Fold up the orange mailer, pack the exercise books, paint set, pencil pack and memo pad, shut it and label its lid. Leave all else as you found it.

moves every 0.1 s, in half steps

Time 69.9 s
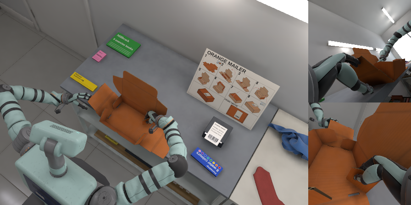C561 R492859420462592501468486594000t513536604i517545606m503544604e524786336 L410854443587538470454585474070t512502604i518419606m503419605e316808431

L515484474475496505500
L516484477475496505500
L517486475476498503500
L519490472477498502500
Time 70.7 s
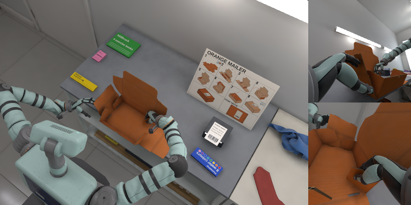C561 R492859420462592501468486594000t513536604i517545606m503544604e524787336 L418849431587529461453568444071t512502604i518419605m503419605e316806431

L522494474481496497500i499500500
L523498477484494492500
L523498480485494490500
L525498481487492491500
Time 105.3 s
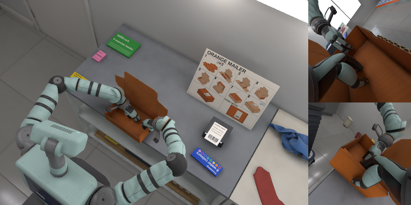C561 R493860408497600502420496560015t512524604i519552604m503553603e522778334 L472866427503600504415501552026t512480604i517442605m503441605e381805443

Rt500491500i499509501 Lt501496500
Rt500495501 Lt501498500i500501500
Ri499503500m500503500 Lt501499500i501500500m500499500
Rm500502500 Lt501500500
hold
Lt500501501i500499501
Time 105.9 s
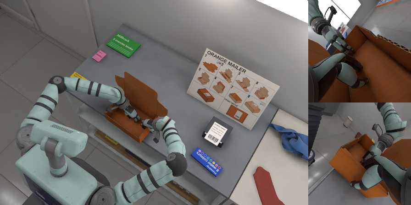C561 R493860408497600502420496560030t512518605i518560605m503561605e522778335 L472866427503600504415500552026t512480603i518441604m503440605e381805443

R500494500 Lt500499501i500501501
R501476498502500501500 Lt501497500m500501500
R501456498504498505500
R502446497504498508500e501482481 Lt501499500
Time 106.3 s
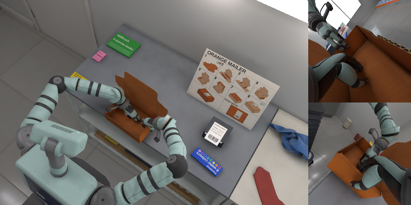C561 R493853408494600504420493560030t512518605i518560605m503561605e523776332 L472866427503600504415501552026t512480604i517442605m503441605e381805443

R506448494504500508500 Li500499500m500499500
R516466487508500513500 Lt501500500
R523486480514500519500
R518502483510500514500 Lt501501501
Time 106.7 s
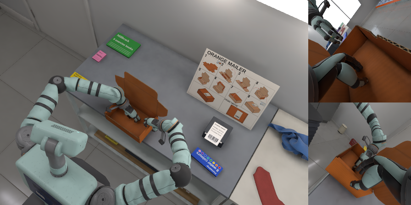C561 R497847405484598512422480559030t512518605i518560605m503561605e526776324 L472866427503600504415501552027t512480603i517441604m503440605e381805443

R506512494 Lt501500501
R499516502 Lt501497500i500501501m500501500
R499518502
R500520500
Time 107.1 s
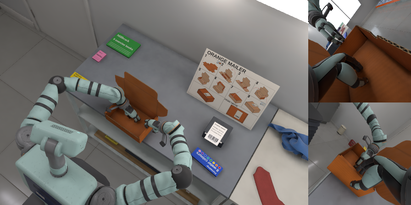C561 R497850405483598513422479558030t512518605i518560605m503561604e527779323 L472866427504600504415501552026t512479604i517441605m503441605e381805443

R500526500 Lt501499500i501500500
Ri500501501 Lt501500500m500499500
R503522499m500500503
Ri499500501m500501504 Lt501501501i501499501
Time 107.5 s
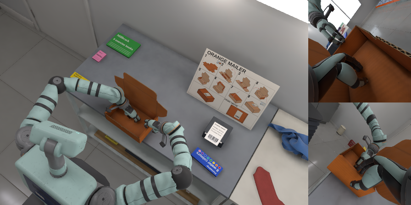C561 R497850405482597514422477558031t512518605i518562606m503561603e527780323 L472866427504600504415501552026t512479604i517441605m503440605e381805443

Rm500500504
Rm500500505 Lt501499500i501501500
Rm500501505 Lt501500500i501500500
R500518500i500498499 L496512499t501501500
R498494503492500494500i500497499m500502505 L492478494t501501501
R492472509490500491500 L486438488499502502500t501500501
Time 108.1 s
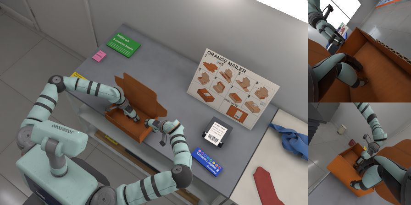C561 R497849405484598512421480559030t512518605i517560605m504561607e527779323 L471863426503600504415500552027t512480604i518441605m503440605e381804443

R477480516485500483500i500499500m500502503 L483408486t500502501i500499501
R470504516484500477500i501501500m500499499 L475406483t500502500
R480536508491502484500m500499497 L451428484494502494500
R493556503496502495500m500499497 L424456487489502488500e414490510
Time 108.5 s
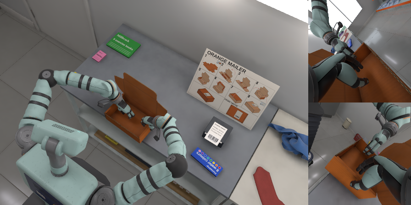C561 R493853408496600503420494560030t512518605i518560605m504561606e522773331 L463846423507600502415505553029t512481604i518440606m503440605e372794445

R498542499498500499500 L412480491484502484500e395506506
L408492493482502483500e389524500
L402494492482500483500e389526490
L400496491482500483500
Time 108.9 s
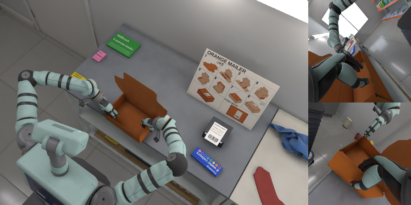C561 R493857408496600503420495560030t512518605i518561605m504561605e522776333 L443844421520597490417522552029t512482604i518440606m503440605e347796444

L402494492483502482500
L411496493484502484500
L446498495
L482500498497502498500
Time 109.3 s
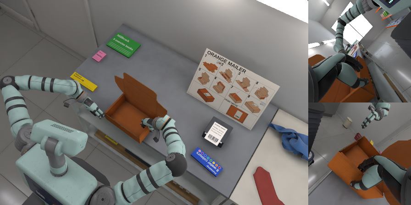C561 R493857408496600503420495560030t512518605i518561605m504561605e522776333 L428843420529594482420534550029t512482604i518440606m503440605e326798437

hold
hold
hold
hold
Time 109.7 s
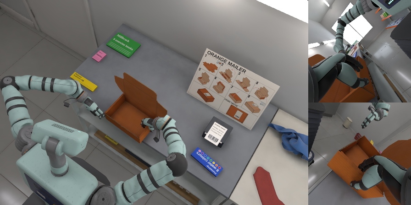C561 R493857408496600503420495560030t512518605i518561605m504561605e522776333 L428843420529594482421534550029t512482604i518440606m503440605e326799437

L497498498
R501496496
L499500497
hold
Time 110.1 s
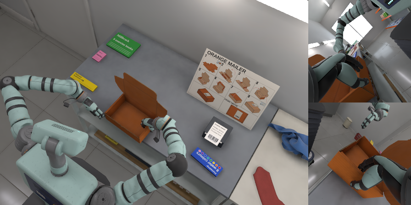C561 R493857408496600503420495560030t512518605i518561605m504561605e522776333 L427843420529594482421534550029t512482604i518440606m503440605e326799437

hold
hold
Rt500506500i500496500m500495500 L502520501
L504544505
Rt500506500i500496500m500495500 L506550506
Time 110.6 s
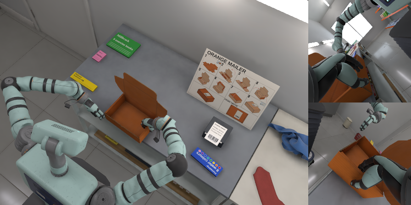C561 R493857408496600503420495560024t512521605i518558605m504557605e522776333 L428848420529594482421534550029t512482604i518440606m503440605e327802438

R499498497t500505500i500496500m500495500 L506548506
Rt500506500i500496500m500495500 L509544508e520524509
Rt500505500i500496500m500495500 L511536512
Rt500506500i500496500m500495500 L507520507
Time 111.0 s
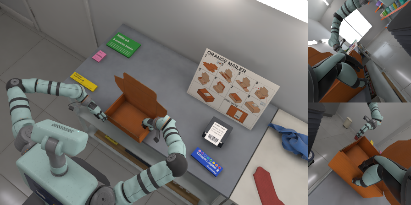C561 R493857408496600503420495560013t512527605i518553605m504552605e522775333 L430859423529594481421535550029t512482604i518440606m503440605e330807439

Rt500506499i500495500m500495500
Ri500495500m500495500
Rt500501499i500495500m500500499
Rt500503499i499499500m500498499
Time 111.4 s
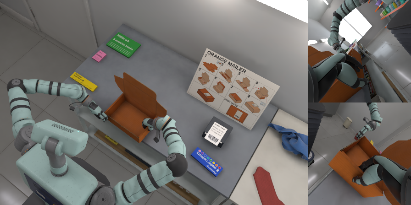C561 R493857408496600503420495560007t512529605i518549606m503549606e522776333 L430860423529594482421534550029t512482604i518440606m503440605e330808439

Rt502515495i499493497m500494497
Rt503527488i499486493m500490496
Rt505533483i499481490m501488494
hold
